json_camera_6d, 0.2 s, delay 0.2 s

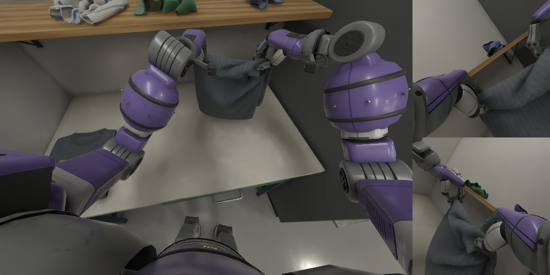R 172 -239 450, -29 15 94, -52 -85 -2, 3, tips 21 41 123, 19 61 126, 4 57 124, -12 53 120. L -17 -264 467, 12 -1 99, -16 99 3, 11, tips 14 -35 124, 22 -61 126, 4 -61 125, -13 -55 122. Base. Head 9 57. Camera 1419, 0 -54 -84
{"right": {"position": [0.172, -0.239, 0.450], "rotation": [-0.800, 0.501, -0.331, -0.523, -0.852, -0.025], "gripper": 0.003, "thumb": [0.021, 0.041, 0.123], "index": [0.019, 0.061, 0.126], "middle": [0.004, 0.057, 0.124], "ring": [-0.012, 0.053, 0.120]}, "left": {"position": [-0.017, -0.264, 0.467], "rotation": [0.980, 0.166, -0.112, -0.163, 0.986, 0.032], "gripper": 0.011, "thumb": [0.014, -0.035, 0.124], "index": [0.022, -0.061, 0.126], "middle": [0.004, -0.061, 0.125], "ring": [-0.013, -0.055, 0.122]}, "base": [0.000, 0.000, 0.000], "head": [0.150, 1.000]}

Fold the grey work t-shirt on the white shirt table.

{"right": {"position": [0.172, -0.239, 0.450], "rotation": [-0.800, 0.501, -0.330, -0.524, -0.852, -0.024], "gripper": 0.000, "thumb": [0.019, 0.067, 0.111], "index": [0.020, 0.040, 0.117], "middle": [0.005, 0.051, 0.121], "ring": [-0.012, 0.052, 0.120]}, "left": {"position": [-0.017, -0.265, 0.466], "rotation": [0.980, 0.165, -0.112, -0.163, 0.986, 0.032], "gripper": 0.000, "thumb": [0.016, -0.050, 0.119], "index": [0.021, -0.049, 0.122], "middle": [0.005, -0.056, 0.124], "ring": [-0.012, -0.051, 0.121]}, "base": [-0.002, -0.003, 0.009], "head": [0.150, 1.000]}
